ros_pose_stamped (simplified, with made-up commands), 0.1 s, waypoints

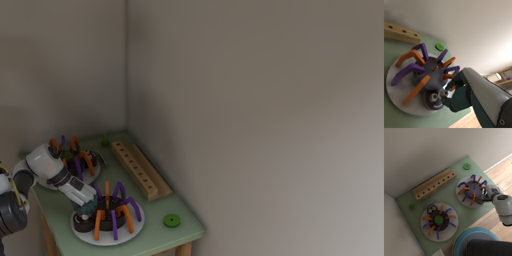R 135 -422 76, 0 -2 -100, -1 -100 2, 6, tips 15 32 124, 16 60 125, 7 45 63, -10 43 56, -22 42 51. Base. Camera -977 -865 1156, 84 10 -54, 16 -98 7
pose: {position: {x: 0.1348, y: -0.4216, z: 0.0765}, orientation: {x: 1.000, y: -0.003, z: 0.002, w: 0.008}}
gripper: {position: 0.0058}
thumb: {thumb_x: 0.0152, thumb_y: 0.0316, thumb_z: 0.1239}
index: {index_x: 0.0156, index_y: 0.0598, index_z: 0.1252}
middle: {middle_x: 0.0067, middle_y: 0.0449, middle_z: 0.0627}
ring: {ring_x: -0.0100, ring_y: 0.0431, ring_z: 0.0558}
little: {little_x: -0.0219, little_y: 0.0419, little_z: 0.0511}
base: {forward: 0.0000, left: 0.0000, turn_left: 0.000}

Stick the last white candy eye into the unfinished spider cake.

pose: {position: {x: 0.1343, y: -0.4219, z: 0.0762}, orientation: {x: 1.000, y: -0.003, z: 0.030, w: 0.006}}
gripper: {position: 0.0000}
thumb: {thumb_x: 0.0160, thumb_y: 0.0395, thumb_z: 0.1217}
index: {index_x: 0.0174, index_y: 0.0515, index_z: 0.1231}
middle: {middle_x: 0.0067, middle_y: 0.0444, middle_z: 0.0629}
ring: {ring_x: -0.0101, ring_y: 0.0433, ring_z: 0.0556}
little: {little_x: -0.0209, little_y: 0.0401, little_z: 0.0518}
base: {forward: 0.0001, left: 0.0001, turn_left: 0.000}
